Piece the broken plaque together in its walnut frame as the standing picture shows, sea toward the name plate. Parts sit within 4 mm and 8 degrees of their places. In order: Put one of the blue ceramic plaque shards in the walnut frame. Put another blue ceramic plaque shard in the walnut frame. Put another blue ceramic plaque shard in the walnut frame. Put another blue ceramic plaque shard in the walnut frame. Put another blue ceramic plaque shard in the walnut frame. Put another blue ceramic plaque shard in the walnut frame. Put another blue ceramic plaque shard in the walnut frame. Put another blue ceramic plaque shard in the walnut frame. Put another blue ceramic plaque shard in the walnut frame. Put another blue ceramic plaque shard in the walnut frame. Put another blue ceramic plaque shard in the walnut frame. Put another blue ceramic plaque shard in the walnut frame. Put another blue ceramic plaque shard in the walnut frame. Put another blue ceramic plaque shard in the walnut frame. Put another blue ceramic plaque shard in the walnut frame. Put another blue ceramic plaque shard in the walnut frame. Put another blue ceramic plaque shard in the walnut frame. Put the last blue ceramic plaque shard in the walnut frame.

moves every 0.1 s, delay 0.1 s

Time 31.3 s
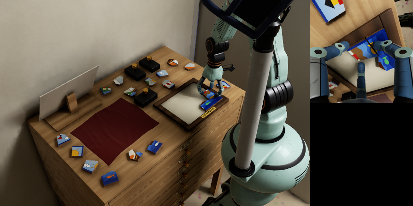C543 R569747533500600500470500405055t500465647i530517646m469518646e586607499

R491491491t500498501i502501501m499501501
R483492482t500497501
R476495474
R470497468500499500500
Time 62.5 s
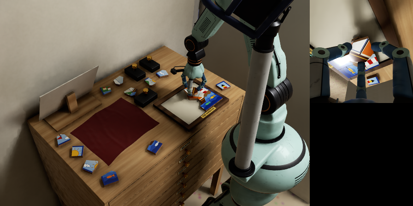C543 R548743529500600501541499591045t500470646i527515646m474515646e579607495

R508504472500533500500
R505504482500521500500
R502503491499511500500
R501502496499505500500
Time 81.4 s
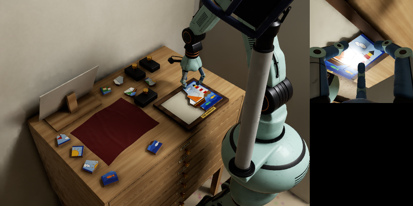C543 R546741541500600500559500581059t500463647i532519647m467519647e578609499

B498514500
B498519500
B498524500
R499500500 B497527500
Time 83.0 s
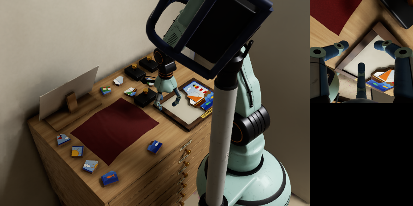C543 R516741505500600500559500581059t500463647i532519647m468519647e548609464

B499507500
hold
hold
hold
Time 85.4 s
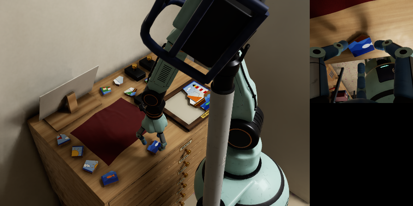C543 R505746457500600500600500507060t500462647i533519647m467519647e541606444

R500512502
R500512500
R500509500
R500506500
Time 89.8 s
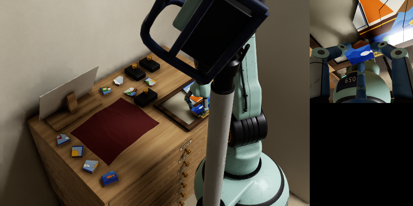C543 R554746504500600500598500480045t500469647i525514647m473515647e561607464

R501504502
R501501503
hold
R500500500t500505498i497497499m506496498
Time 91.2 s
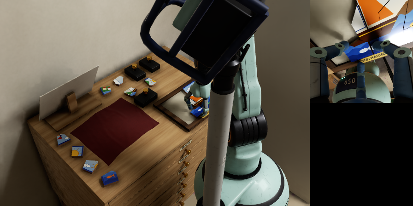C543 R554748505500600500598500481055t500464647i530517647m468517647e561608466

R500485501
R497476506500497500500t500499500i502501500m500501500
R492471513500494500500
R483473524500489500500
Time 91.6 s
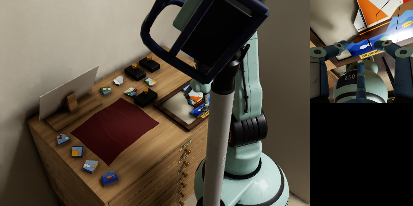C543 R553740507500600500599500484059t500462647i532519647m467518647e562605461

R475479534500484500500
R467489540499479500500
R461496543499477501500
R456500540500477501500
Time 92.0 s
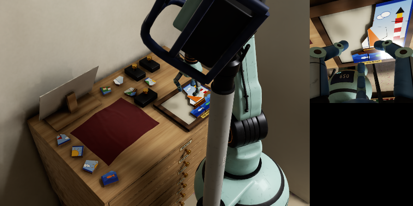C543 R541732522500600499599500510059t500462647i532519647m468518647e559607463

R452501535501476501500
R448501529501476501500
R446501524500477501500
R443505518500477501500
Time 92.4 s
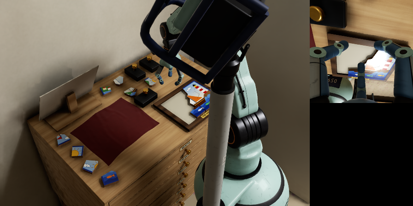C543 R519732537500600500590500544059t500462647i532519647m468518647e550615474

R442511512501477501500
R441517505501476501500
R443521500500477501500
R449522497500480501500
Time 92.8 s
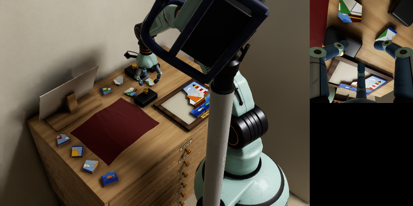C543 R494737541501600499568500573059t500462647i532519647m468518647e537626481

R459521495501484501500
R474517495501489501500
R487512497500495501500
R495506499500498501500
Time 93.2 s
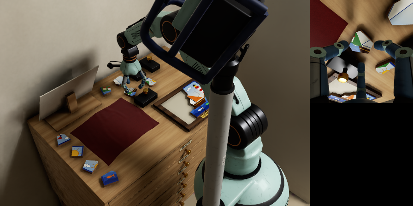C543 R478745539501600500551500586059t500462647i532519647m468518647e526636483

hold
hold
hold
R500505500
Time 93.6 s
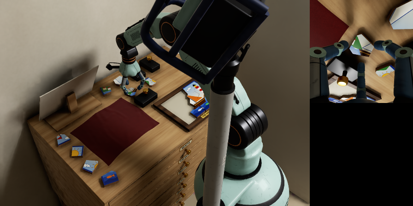C543 R478746539500600500550500586059t500462647i532519647m468518647e525637484

R500509501
R500511500
R500511500
R500509500
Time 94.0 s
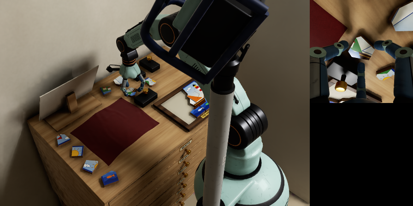C543 R478750539500600500551500586059t500462647i532519647m468518647e524638485

R500506500
R500503500
hold
Rt500507500i495497500m506497500
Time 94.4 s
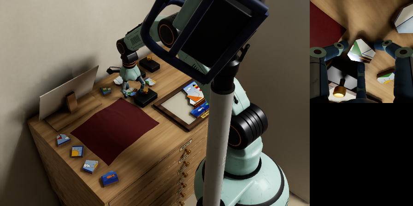C543 R478752539500600500551500586059t500462647i532519647m468518647e524640485

Rt500513500i490494500m511494500
Rt500513500i490494500m511494500
Rt500510500i489494500m509495500
Rt500504498i496498498m505497497
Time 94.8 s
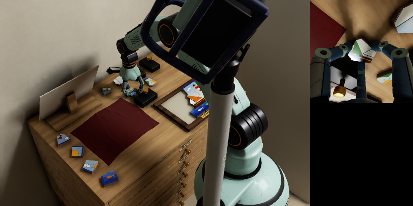C543 R478752539500600500551500586044t500471648i527515648m473515648e524640485

Rt500507496i492495496m509495495
hold
Ri492496497
Rt500506498m508495497
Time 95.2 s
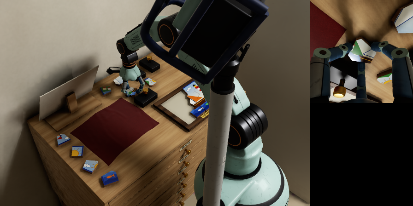C543 R478752539500600500551500586044t500471647i527515647m474515647e524640485

hold
hold
R500494500
R500487500
R500479500
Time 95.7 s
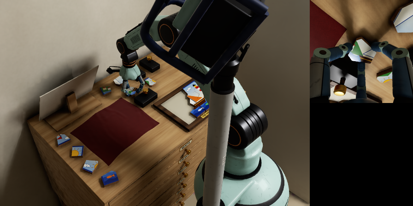C543 R478750539500600500551500586044t500471647i526515647m474515647e524639485

R500472500
R505468498500501500500
R511468495500502500500
R520474490500504500500
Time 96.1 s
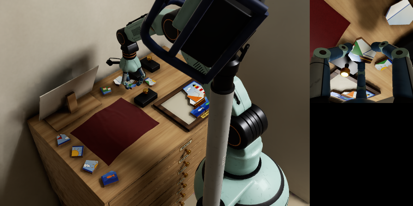C543 R479738539500600500551500586044t500471647i526515647m474515647e527633482

R529480486500506499500
R537488483499507499500
R541495482499507500500
R543499481500508500500
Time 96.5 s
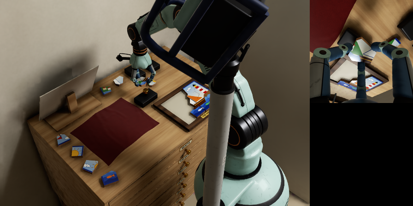C543 R493731532500600500559500581044t500471647i526515647m474515647e535622475

R543500480500508499500
R542500480499508499500
R542500480499508499500
R543503480500508500500
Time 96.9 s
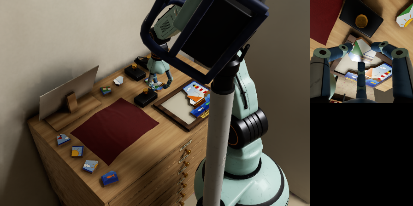C543 R511731524500600500568500573044t500471647i526515647m474515647e545613469

R542507480500508500500
R541514481499508499500
R541519481499507499500
R536521483500506499500
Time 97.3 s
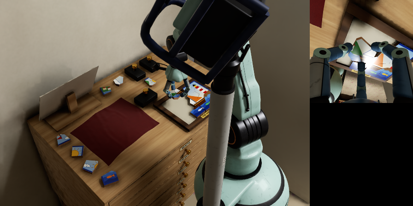C543 R530736515499600500577501564044t500471647i526515647m474515647e553608463

R529520486500505499500
R519517491500504499500
R510512495
R503505498
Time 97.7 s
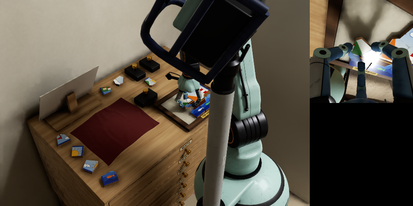C543 R541744510500600500581500559044t500471647i526515647m474515647e556608465

R501501500500500500500
R500500500
R500500500
hold
R499502501
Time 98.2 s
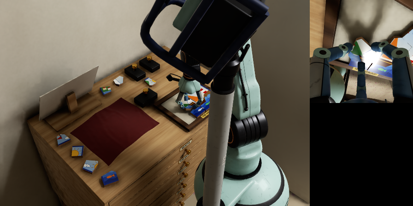C543 R541745509500600500581500559044t500471647i526515647m474515647e556609466

R499505501
R499506501500499500500i491496496m508496497
R500506500
R503504499
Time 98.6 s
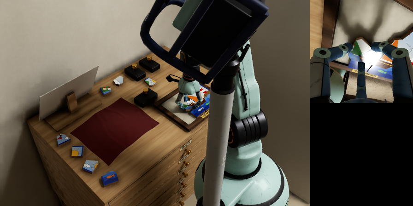C543 R541747510500600500581500559044t500471647i526515647m474515647e555610468

R505502498
hold
Rt500504499i494497498m506497499
Rt500501500i498499500m502499500
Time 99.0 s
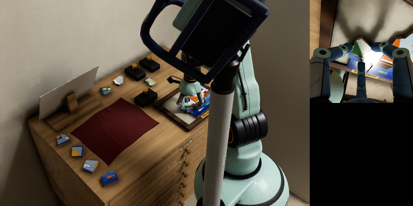C543 R542748509500600500580500559044t500471647i526515646m474515646e556610468

Rt500499500i501501500m499500500
Rt500497500i502502500m497502500
Rt500496500i503502500m496502500
hold
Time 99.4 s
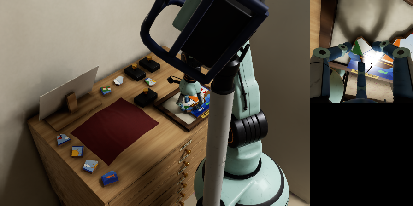C543 R542748509500600500580500560047t500469647i529516646m473515646e556610468

Ri500500499m496502501
Ri499500500
Rm496502501
hold
Rm496502501
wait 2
R500498501t500494500i504502500m492505501
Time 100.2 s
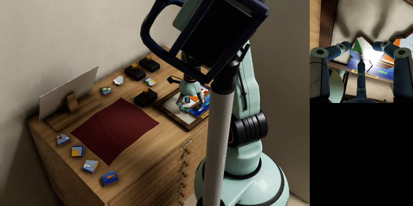C543 R542748509500600500580500560052t500466647i529517646m470517646e556610468

R499495500t500494499i505502500m491505500
R496493495500499500500m496502500
R491491489500497500500m501499500
R482492480500495500500m503498500
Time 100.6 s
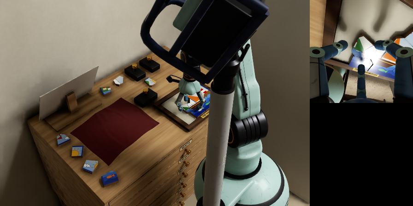C543 R541745508500600500580500561065t500461646i533519646m463521647e556609466

R475494471500492500500
R469497465500490500500
R465499460499489500500
R464500458499488501500m501500500
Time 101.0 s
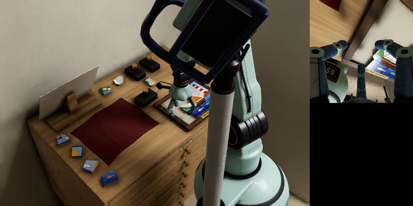C543 R529743495501600501571499570063t500460646i534519646m465520647e553606458

R464500458500488501500
R464500459499488501500
R464500459499488501500
R464500459499489501500
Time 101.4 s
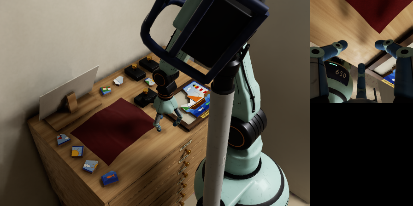C543 R513743476500600501557499582063t500460646i534519646m466520647e548605451

R464500459499489500500
R463500458499488500500
R463501458499488501500
R464501459499489501500
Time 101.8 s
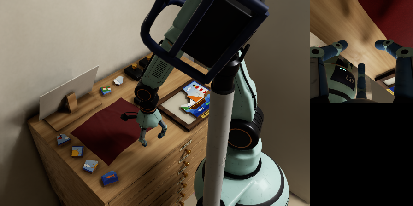C543 R497743458501600501542499591063t500460646i534519646m466520647e541606444

R463500459499489501500
R463500458499488501500
R463501458499488500500
R463502459499488500500
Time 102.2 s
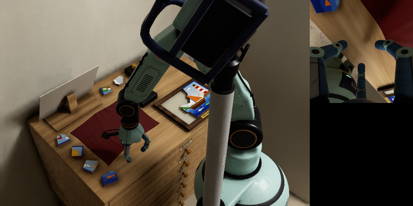C543 R482743440500600501525499597063t500460646i534519646m466520647e532609437

R464504460499489501500
R469505465499490501500
R474506471499492500500
R483506481499495500500
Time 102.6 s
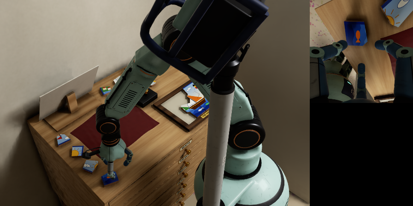C543 R467745424501600501509499600063t500460646i534519646m466520647e522614430

R491505490499497501500
hold
hold
hold
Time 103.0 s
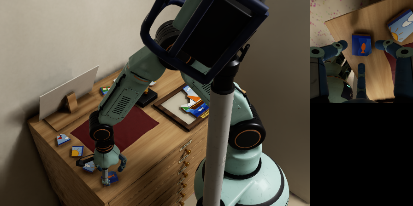C543 R464746420500600500506500600063t500460646i534519646m466520647e518617427

R499505500
R499509500
R499511500
R500511500
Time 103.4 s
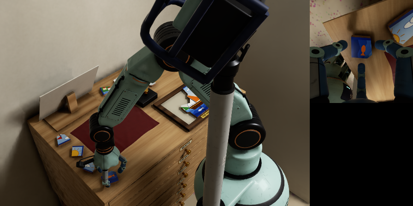C543 R464749420500600500506500600063t500460646i534519646m466520647e517618427

R500509500
R500506500
R500503500
hold
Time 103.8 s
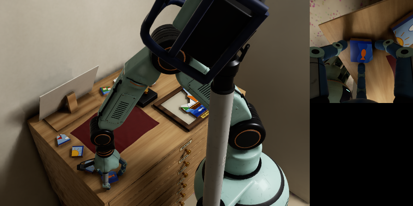C543 R463752420500600500506500600063t500460646i534519646m466520647e514620427

Rt500505500i495497500m505497500
Rt500511500i490494500m510494500
Rt500511500i490494500m510494500
Rt500511500i490494500m511494500
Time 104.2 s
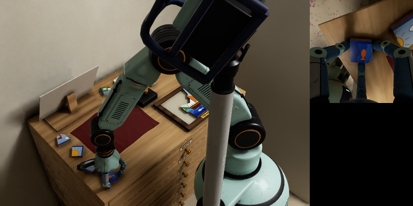C543 R464752420500600500506500600050t500467647i528516647m471517647e514620427

Rt500501499i497498498m503498498
Rt500504498i493496497m507496497
Rt500505497m507495496
Rm507496497
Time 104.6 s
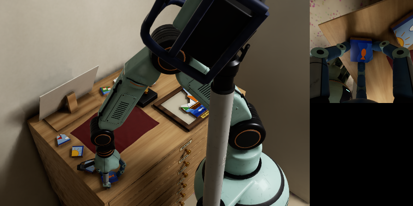C543 R464752420500600500506500600048t500467647i528516647m472516647e514620427

hold
hold
R500495500
R500489501
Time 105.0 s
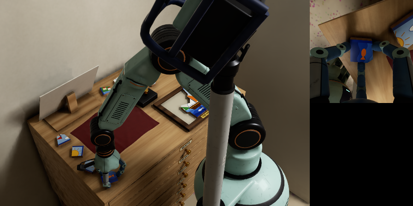C543 R464752420500600500506500600048t500468646i528516647m473515646e514620427

R503484505
R507481511500499500500
R513482521500498500500
R519487529500496499500
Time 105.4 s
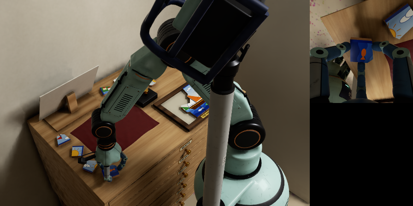C543 R466745423499600500504500600048t500468646i528516647m473515646e519616428

R524493536500495499500
R528498540500495500500
R530500540500495500500t500505499i493495498m506498499
R531499539500495500500
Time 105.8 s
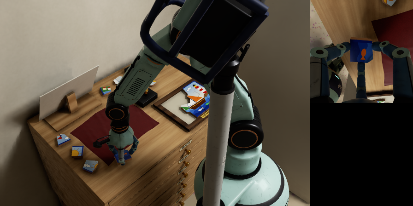C543 R477743439499600500497500600048t500468646i528516647m473515646e528611435

R533499538500495499500
R534500538501495499500
R535500537501495500500
R535500535501495500500
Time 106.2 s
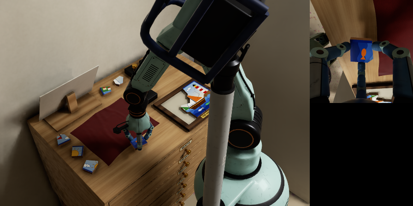C543 R491743456500600499490501599048t500468646i528516647m473516647e536608442

R537500535501495499500
R537500534500495499500
R538500533500495499500
R539500531501495499500
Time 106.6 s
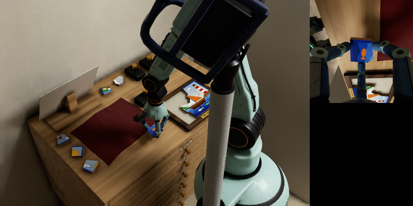C543 R508743471499600499482501598048t500468646i528516647m473516647e544605447

R541500530501495499500
R541500530501495500500
R542501529501495500500
R541502527500496499500
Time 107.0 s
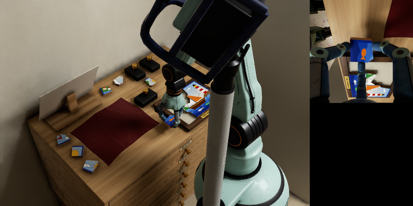C543 R525743484499600500475500597048t500468646i528516647m473516647e552604451

R537504523500496499500
R530505518501496499500
R520504511
R510503506
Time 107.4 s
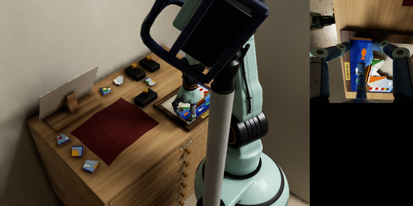C543 R540744494499600500469500595048t500468646i528516647m473516647e557605456

R504502502
R501501501
hold
hold
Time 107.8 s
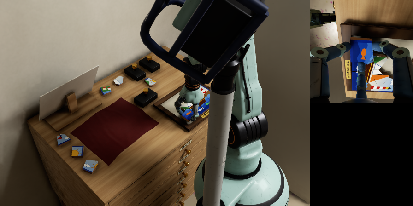C543 R542745495500600500469500595048t500468646i528516647m473516647e557605458

R499502500
R499504499
R499505500
R500506500
